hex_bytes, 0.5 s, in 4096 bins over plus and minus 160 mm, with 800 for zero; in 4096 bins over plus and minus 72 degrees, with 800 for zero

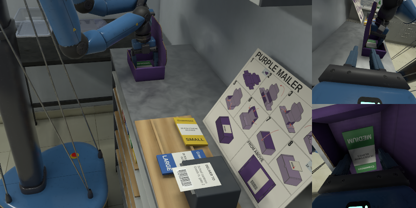R -21 614 1238, 9 100 2, 97 -10 24, 83. L -13 512 1441, 26 26 -93, -97 2 -26, 36. Base. Camera 637, 2 55 84, 100 -4 0

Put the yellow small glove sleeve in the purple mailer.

6AA76A4057C08188021F18008008008008008009D6800800800
